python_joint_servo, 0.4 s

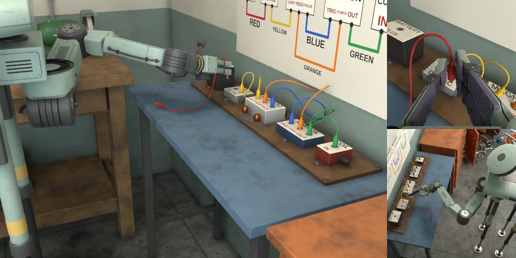R joints -80 104 87 127 -29 -73 75, 798 210 144, 85 45 -29, 51 -83 22, 12. Torso joints 590. Base. Camera 235 -1085 542, 30 86 -41, 94 -33 -1
arm.servo_j([-1.404, 1.824, 1.525, 2.225, -0.501, -1.277, 1.308])
arm.gripper.move(0.012)
torso.move(0.590)
base.move(0.000, 0.000, 0.000)

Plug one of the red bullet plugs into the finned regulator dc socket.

arm.servo_j([-1.401, 1.740, 1.730, 2.019, -0.134, -0.959, 1.405])
arm.gripper.move(0.000)
